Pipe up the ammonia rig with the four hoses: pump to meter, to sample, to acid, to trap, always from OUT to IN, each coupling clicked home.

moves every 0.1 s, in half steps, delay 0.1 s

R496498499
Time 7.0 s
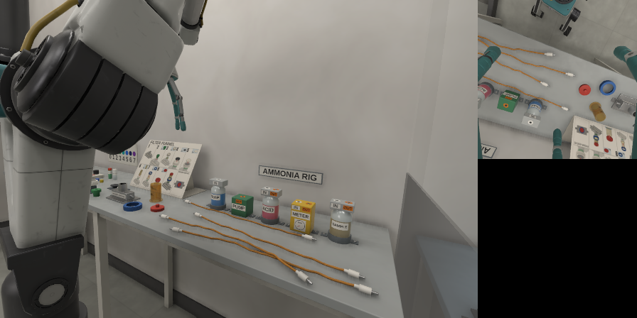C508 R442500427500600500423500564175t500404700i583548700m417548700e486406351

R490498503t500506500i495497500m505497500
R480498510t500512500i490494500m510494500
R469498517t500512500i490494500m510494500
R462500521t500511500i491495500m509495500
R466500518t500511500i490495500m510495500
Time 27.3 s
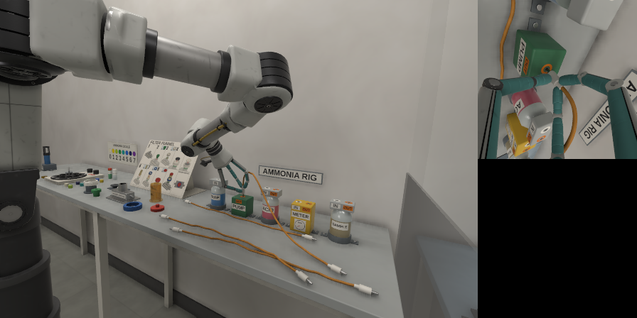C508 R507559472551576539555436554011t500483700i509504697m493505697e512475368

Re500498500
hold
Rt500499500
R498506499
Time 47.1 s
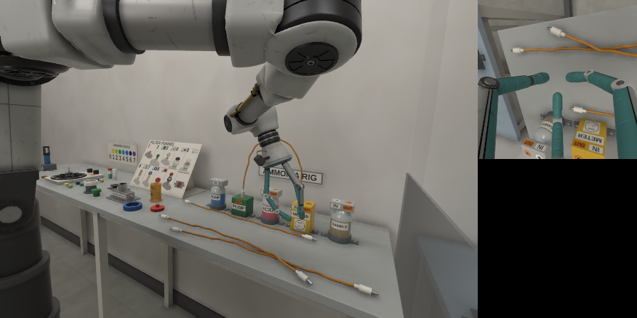C508 R540556391537590475467537587029t500479699i518511700m482511700e518467321

R470580450436480501500
R482572464451486501500
R491560475469492502500
R495550483
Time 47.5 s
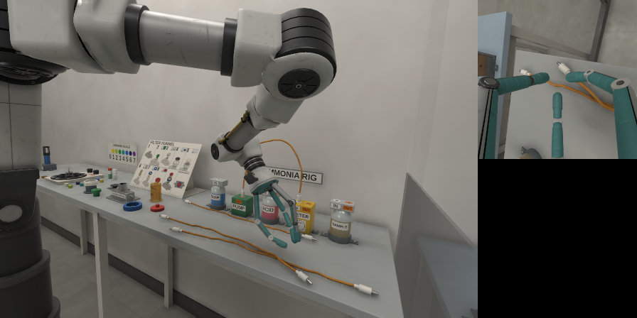C508 R535569380542574448458567561029t500479699i518511700m482511700e518472338

R497530490
hold
R498502501
hold
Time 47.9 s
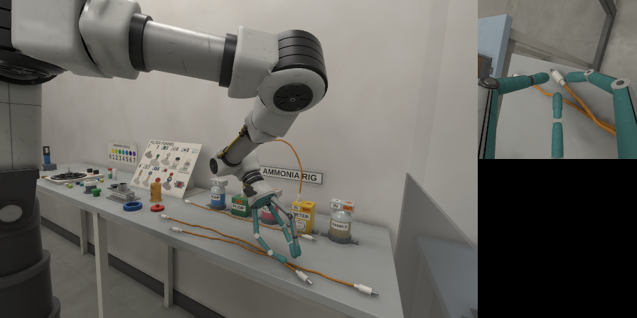C508 R535575378542571444456570556029t500479699i518511700m482511700e518476341

R498498501
R500498500
R508504498502502499500
R517514493
R524526489
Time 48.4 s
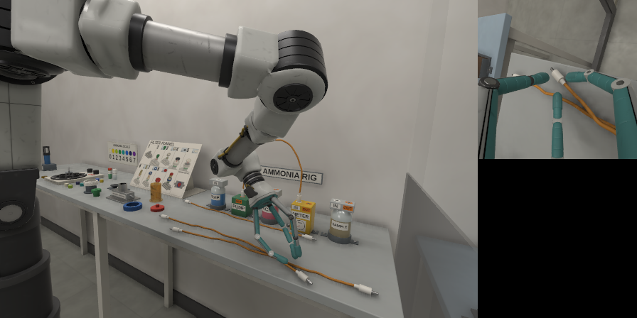C508 R537577378542572444457570557029t500479699i518511700m482511700e518477340

R523534487500502500500
R516534491
R509526493502502499500
R503518497
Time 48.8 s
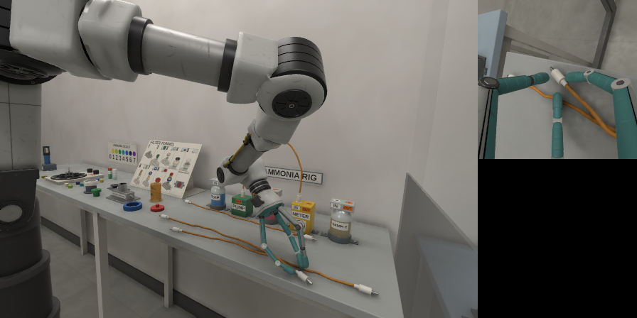C508 R540582376541572444457570558029t500479699i518511700m482511700e518479340

R499512498
hold
Rm498504501
Rm498506501
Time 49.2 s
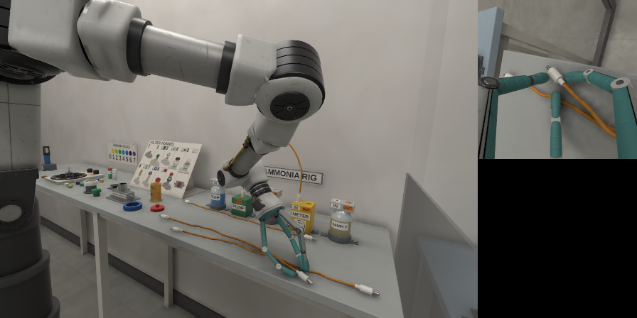C508 R540584376542572445458569559026t500479699i518509700m484506698e517480340

Rm497507502
hold
Rt500503500i501502500m511497500
Ri488494499m519492493
Ri482491494
R497500497m516492492
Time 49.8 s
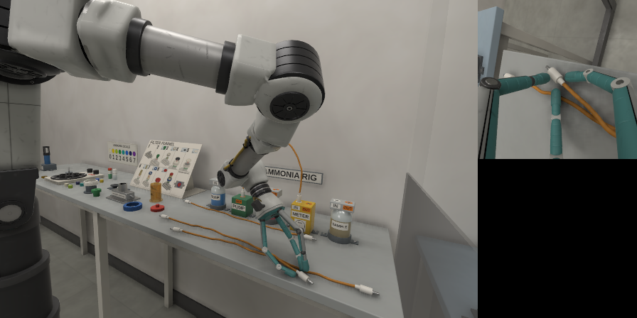C508 R540584376541572445458569559017t500482699i516508699m492503697e517480340

Rm518493491
Rm519496491
Ri488498495m517497492
Ri485497494m514500494
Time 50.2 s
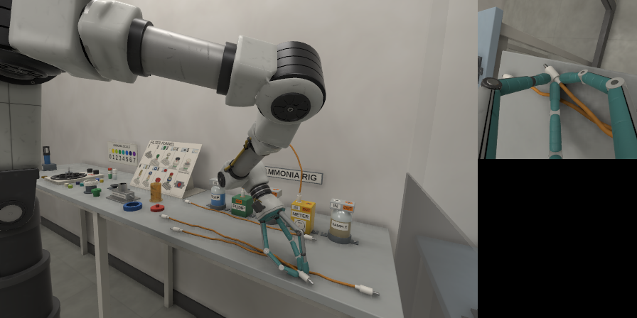C508 R540585376541572444458569558011t500482699i513503698m499496693e517480340

Ri486494494m508504498
Ri498493498m491509506
hold
hold
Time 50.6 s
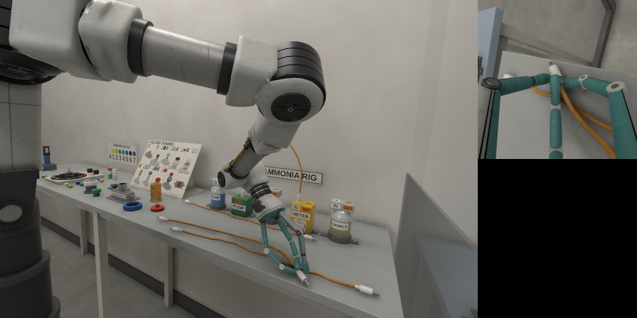C508 R540584376541572444458569558015t500482699i506508696m510491686e517480340

hold
hold
hold
hold
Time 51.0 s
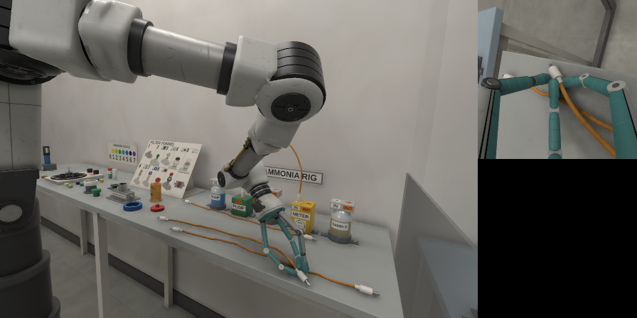C508 R540584376541572444458569558012t500482699i508508697m503492689e517480340

hold
hold
hold
hold
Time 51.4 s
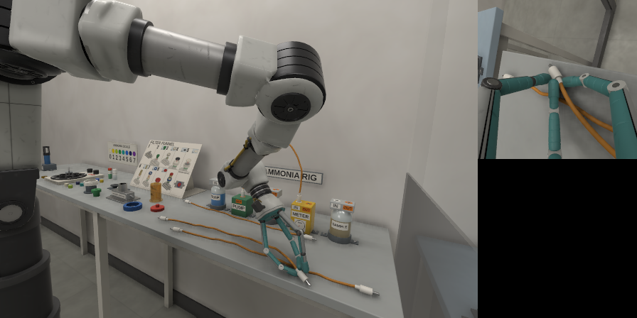C508 R540584376541572444458569558012t500482699i509508697m503492689e517480340

hold
hold
hold
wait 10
R502490508500498500500
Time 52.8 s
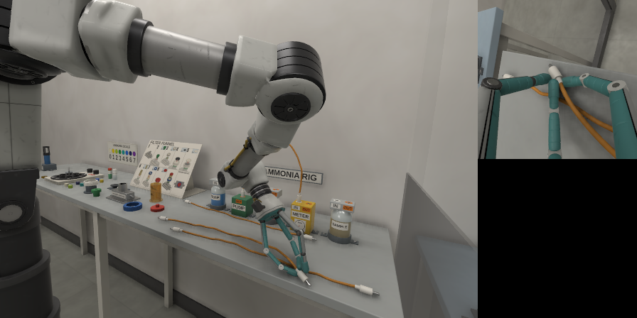C508 R540584376541572444458569558012t500482699i509508697m503492689e517480340

R507480519500494500500
R515474533500484500500e501484510
R522474542500476500500e501482510
R526480549500472500500m503504500e500484515
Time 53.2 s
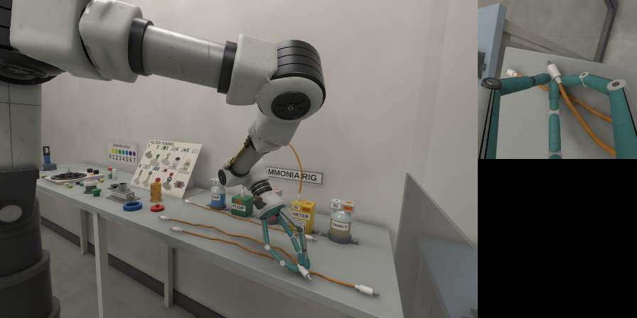C508 R542582378543572446456569557011t500482699i510506697m499495691e517479341

R527488553502472499500m507501498e499492519
R528496555502472499500m510499496
R527504551500470500500m510499495
R522510544499472498500i493496497m508502497
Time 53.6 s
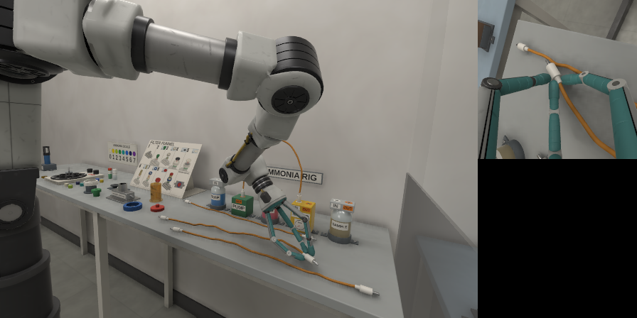C508 R548580388551572454447569549012t500482699i512505697m502493690e517477345

R517514533499476498500i494496498
R510516522
R506514513e497520503
R502510508
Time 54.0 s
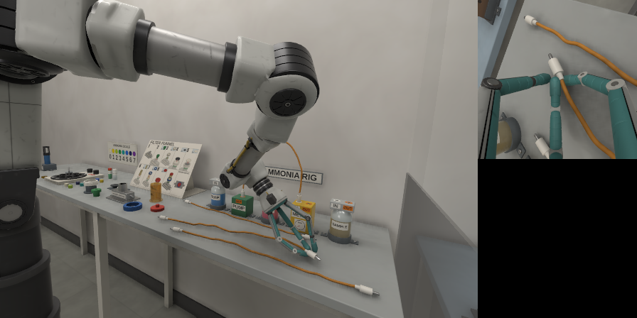C508 R552583395558572461441569541013t500482699i509504697m508492687e517478347

hold
hold
hold
Rt500499500i508506503m474519513
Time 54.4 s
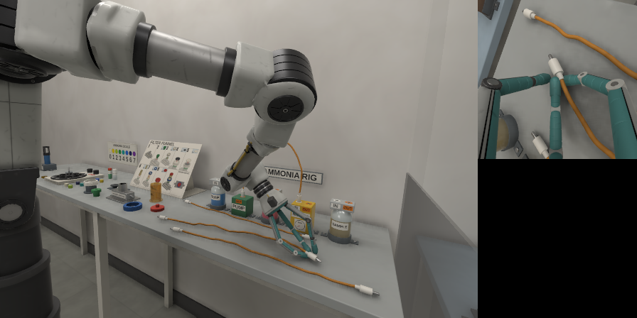C508 R553584396558572462440569540013t500482699i509504697m507492687e516480348

Rt500493500i515510503m463526514
Rt500491500i518512503m461526512
Rt500493500i513509502m486509502
Ri508507501m493507501
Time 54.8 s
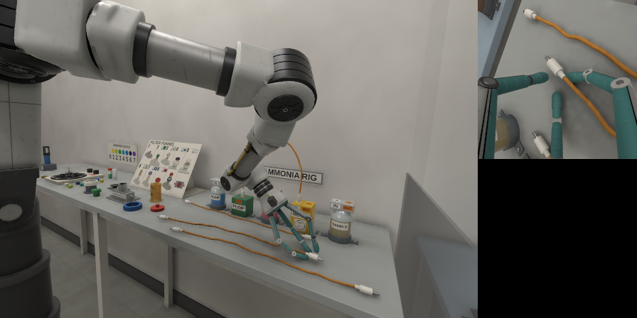C508 R553584396558572462441570540033t500476700i520510699m479510699e516480348

Ri506506501m497506501
hold
R495502497i505507502m497507501
R495502495
Ri504507502m498508501
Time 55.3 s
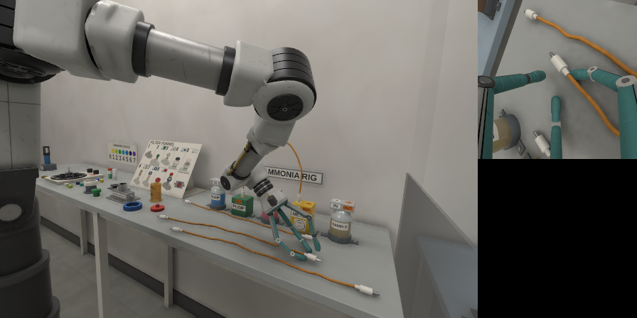C508 R553583396558572462441570540040t500473700i524511699m476511699e516480348

R492502494i504507502
R492502492i504507502
R489502491i504507502m500507501
R489502491i504507502m501507501
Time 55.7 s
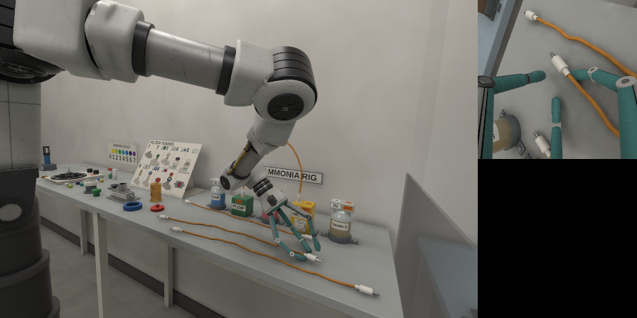C508 R552583395558572462441570541042t500473700i523513699m474513699e517480347

R489502491m503506501
R492504492
R494504493m503505501
Ri503506502m503505501
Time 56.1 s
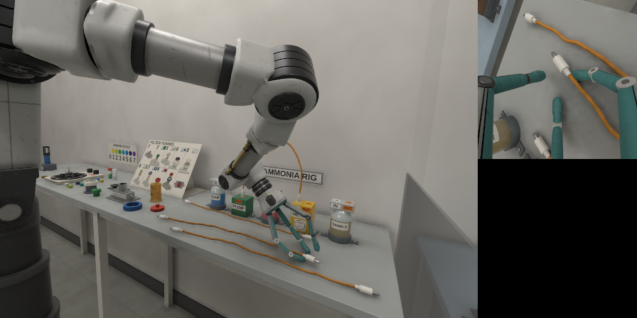C508 R551583394558572462441570541042t500473700i524514700m475514700e517480346

hold
Ri503505502m503504500
hold
Ri504505501
R497504497501500502500t500498500i506506501m499505500
R501502496505500509500t500492500i512510501m493508500
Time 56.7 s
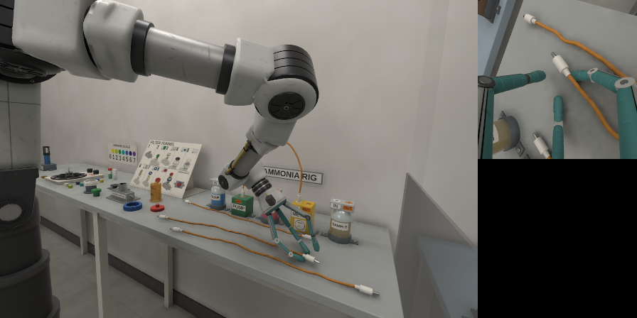C508 R551583394558572462441570541040t500473700i523514700m478515700e517480346

R503500497509500516500t500491500i515511500m490509500
R507498496516500527500i516512500m488510500
R510500497520498534500i514511501m489508501
R512500499523498539500i510510501m490508501
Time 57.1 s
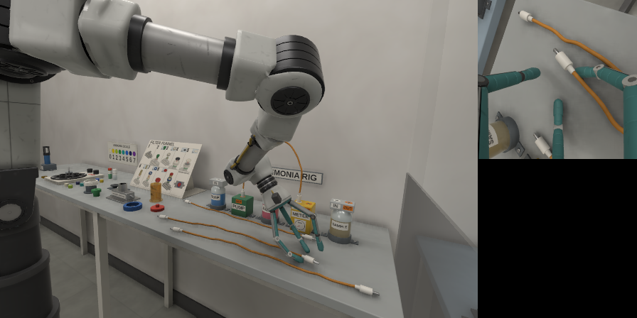C508 R552583394551579466434561544058t500464700i532517699m472518699e518478342

R512500499526498541500i508509501
R512502499526500541500i505509501m493506501
R513502501525500539500
R513502503524500535500i501506501m495505502
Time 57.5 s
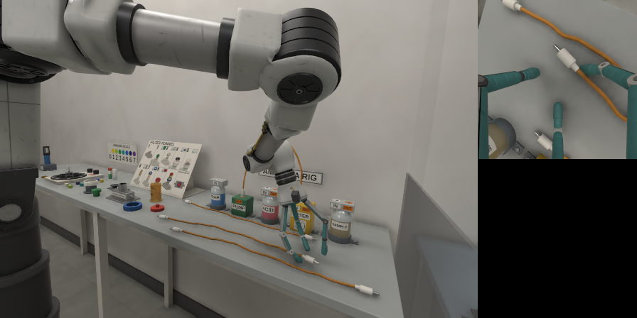C508 R553583395530593479422537551066t500464700i538521699m467520699e518475330

R509504504521500530500i498505501m496503502
R505504503514500519500i496503501m498502502
R500502500507500510500i494501501m498501501
R496502499i494499501m499500501
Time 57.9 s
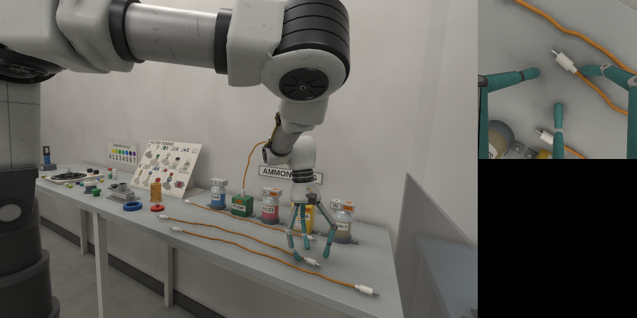C508 R554584396515598489418518554068t500464700i538524700m466522700e518474324

R493502496i493497500
R492500492i494497500m500499500
R490500488i494496499
R490498486i497497499m502499500e499494488
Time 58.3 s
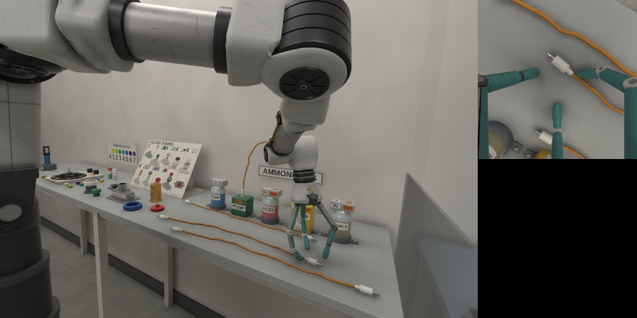C508 R554584395514599490418517554063t500464700i531522700m465520700e518474323

R490496486i499497499m503499500
R492494492i502498500m504499500
Ri502499500
R496496499m501499499
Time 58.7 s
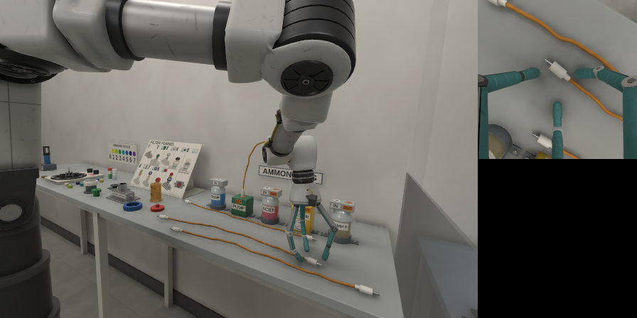C508 R553584393514599490418517554059t500464700i530518700m468519700e518473321

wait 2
R493480498t500506500i495497500m505497500
R489462499499500498500t500511500i490494500m510494500
R479448500492498486500t500512500i490494500m510494500
R471448500484498473500t500501500i496497500m505497500
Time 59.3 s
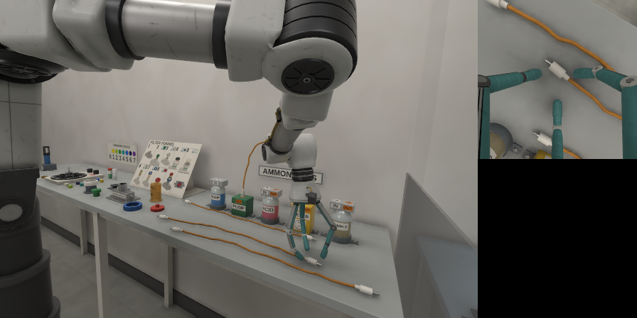C508 R552581393514598490418517554049t500470700i527515700m473516699e518472320

R463456502477496461500t500509498i489494497m510494497
R461464502473496456500t500503500i498499500m501499500
R459474503473496454500t500505499i495497499m505497499e505504563
R457482502473498454500t500514496i482489494m518490494e504506574
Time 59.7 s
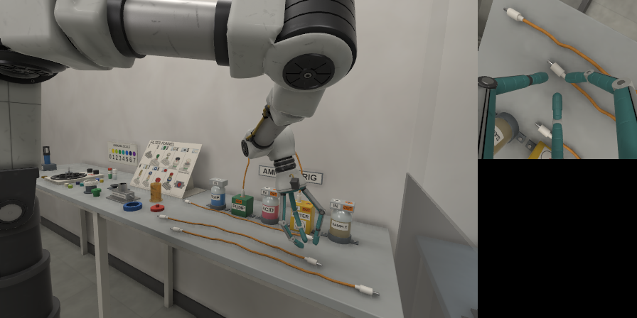C508 R548573392533592479422539549026t500480698i516509698m483510698e518471323

R461492502476498457500t500502500i497498500m502499500
R467498501478498465500t500510497i489494496m511494496
R475502499484498473500t500491503i512508504m489507504
R481504497489500482500m492505503
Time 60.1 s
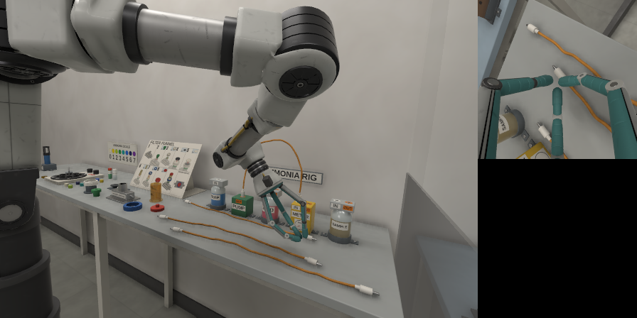C508 R544571392555577467434564540011t500486697i508505697m490506696e518472336

R487504497493500490500i511506504
hold
hold
hold
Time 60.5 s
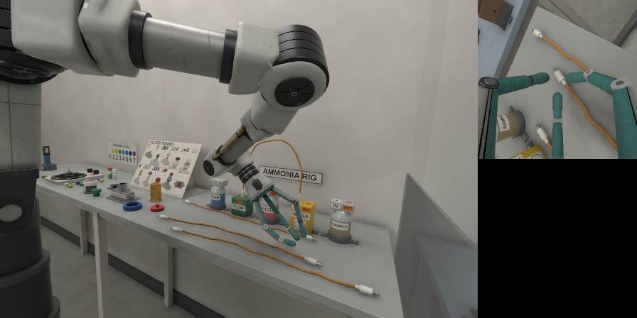C508 R542571391561570464440571536028t500480699i518510700m482510699e518475341

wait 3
R498498499
hold
hold
R510514499
R522530498
R532546497499502498500
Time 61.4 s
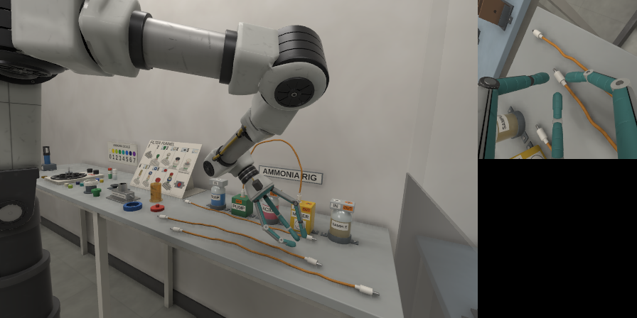C508 R542572391561570464440571536028t500479699i518510700m482510699e518475341

R534552497
R526546497
R517538495499500498500
R507526496
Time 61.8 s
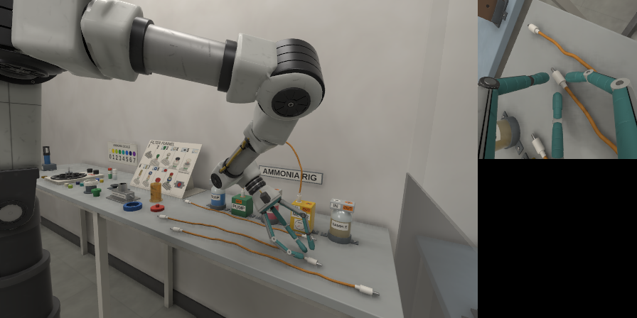C508 R548580391561570462441572537028t500479699i518510700m482510699e517479343

R501518498
R498508501500500500500
R498504501i500502500
hold
